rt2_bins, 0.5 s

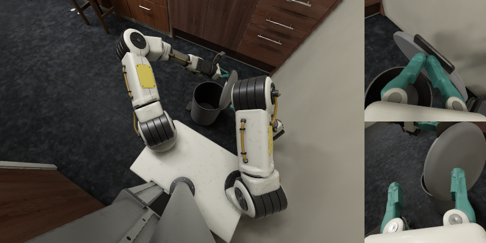R 414 -30 598, 42 87 -26, 90 -44 -4, 72. L 544 102 594, 55 -71 -44, -79 -61 0, 0. Camera -11 31 1187, 30 20 -93, 54 -84 0

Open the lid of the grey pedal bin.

0 128 128 128 128 128 128 0 133 71 136 126 125 128 253
